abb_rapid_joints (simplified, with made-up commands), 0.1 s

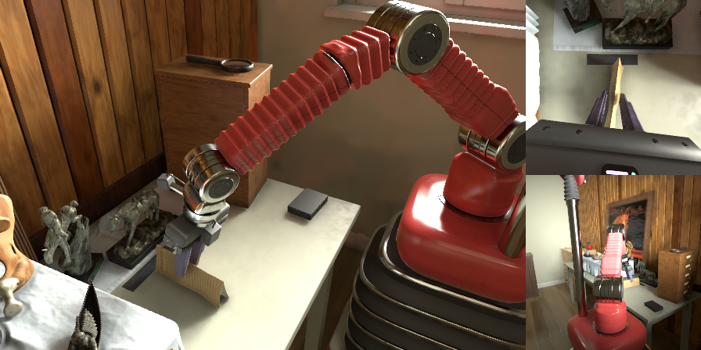R joints -49 48 78 -20 47 69, 544 498 799, 30 -4 -95, -13 -99 0, 29. Camera 124 983 1416, 38 -76 -53, -89 -46 2
MoveAbsJ [-49.0,47.6,77.5,-20.2,46.6,69.3], v10, fine, tool0;
g_MoveTo 29.3;

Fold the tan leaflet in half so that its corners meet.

MoveAbsJ [-49.0,47.5,77.7,-20.2,46.5,69.3], v10, fine, tool0;
g_MoveTo 0.0;
